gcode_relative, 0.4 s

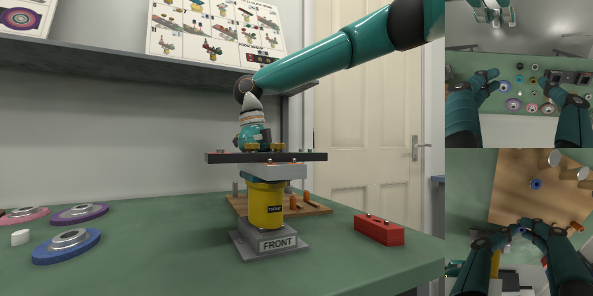R 494 -225 65, -7 -11 -99, 26 -96 9, 3, tips 0 -9 145, 12 10 146, -12 12 147. L 320 210 233, 0 -1 -100, 4 100 -1, 64, tips 0 41 145, 12 -40 147, -12 -40 147. Base. Head -18 0. Camera 185 -28 158, 95 -31 0, -31 -95 0

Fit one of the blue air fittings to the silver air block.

T1 G91 G1 X18.2 Y-35.5 Z26.6 A-0.1 B-0.4 C32.5 S0.0
T1 M100 (thumb) 0.0 2.0 -1.8
T1 M100 (index) 0.0 -1.4 -0.2
T1 M100 (middle) 0.0 -2.2 -1.9
